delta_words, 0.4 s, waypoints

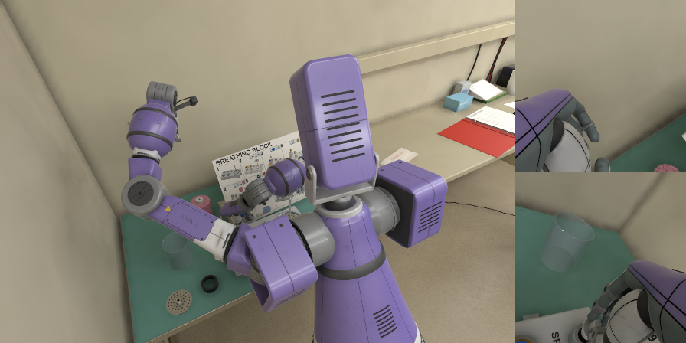R -147 801 708, -3 100 1, -94 -4 34, 2, tips 15 37 124, 24 56 126, 6 53 125, -10 43 56. L -310 487 844, 0 100 0, 43 0 -91, 12, tips 17 -28 106, 17 -66 108, 6 -43 74, -10 -41 66. Base. Camera 910, -4 61 79, 100 7 0

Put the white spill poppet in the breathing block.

R right 1 down 20 away 1 tipleft 1 close 2t501509497i498494498m500497499r500500500 L right 0t500501500i500501500m500500500r500500499 B500500500
